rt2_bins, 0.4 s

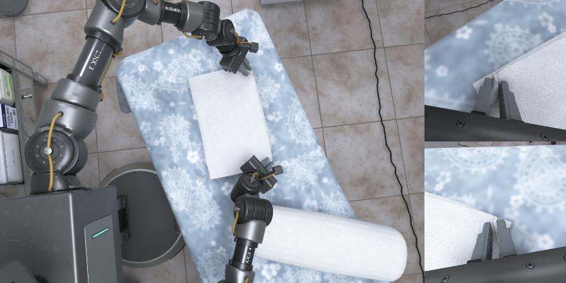R 588 191 808, 49 35 -80, 58 -82 0, 11. L 556 523 808, 45 -32 -84, -58 -82 0, 13. Camera 393 186 1872, 1 9 -100, 99 -11 0

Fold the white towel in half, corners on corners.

0 128 128 134 128 128 128 116 127 128 135 128 128 128 105
